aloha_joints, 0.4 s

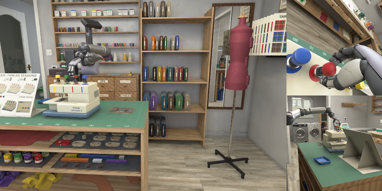R joints 106 28 -99 79 72 -58 8, 197 -694 260, 0 1 -100, -43 -90 -1, 36, tips 13 15 105, 20 64 105, 5 64 106, -9 33 56. Torso joints 792. Base. Camera 722 -1871 388, -7 98 -21, 100 8 0
[1.844, 0.493, -1.727, 1.377, 1.255, -1.010, 0.138, 0.45, 0.013, 0.015, 0.105, 0.020, 0.064, 0.105, 0.005, 0.064, 0.106, -0.009, 0.033, 0.056, 0.792, 0.000, 0.000, 0.000]

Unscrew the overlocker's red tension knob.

[1.708, 0.731, -1.856, 0.834, 1.017, -1.562, 1.202, 0.31, 0.013, 0.021, 0.105, 0.020, 0.059, 0.105, 0.005, 0.058, 0.106, -0.009, 0.033, 0.056, 0.791, 0.000, 0.000, 0.000]
